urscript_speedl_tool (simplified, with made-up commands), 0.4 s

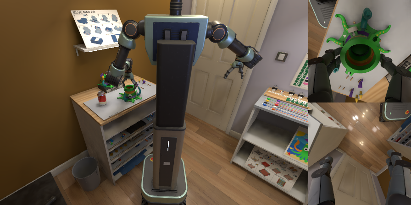R 717 547 1293, 0 100 0, -100 0 4, 126, tips 0 -75 146, 12 74 147, -12 74 147. L -217 649 1267, 0 100 1, -97 0 25, 85, tips 0 53 145, 12 -48 146, -12 -49 147. Base. Camera 1625, 1 54 84, 100 -1 0

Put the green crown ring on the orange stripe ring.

right: speedl(in_tool([0.000, 0.000, 0.000, 0.00, 0.00, 0.00]), a=5)
right: rq_move(0)
right: set_thumb([0.000, 0.000, 0.000])
right: set_index([0.000, 0.000, 0.000])
right: set_middle([0.000, 0.000, 0.000])
left: speedl(in_tool([0.000, 0.000, 0.000, 0.00, 0.00, 0.00]), a=5)
left: rq_move(61)
left: set_thumb([0.000, 0.014, 0.000])
left: set_index([0.000, -0.023, 0.000])
left: set_middle([0.000, -0.018, -0.002])
set_base([0.000, 0.000, 0.000])
